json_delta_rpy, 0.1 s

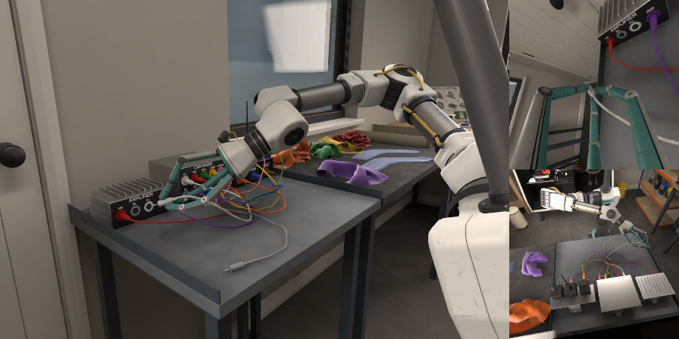R 672 129 101, 53 65 -54, -34 -41 -84, 6, tips 0 -18 199, 4 2 199, -5 3 199. Base. Camera 88 522 357, 64 -72 -26, -75 -66 0

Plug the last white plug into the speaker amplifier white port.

{"arm": {"position": {"x": 10.9, "y": -6.1, "z": -1.0}, "rotation": {"roll": 0.4, "pitch": -0.4, "yaw": -3.9}, "grip": 0.02}}
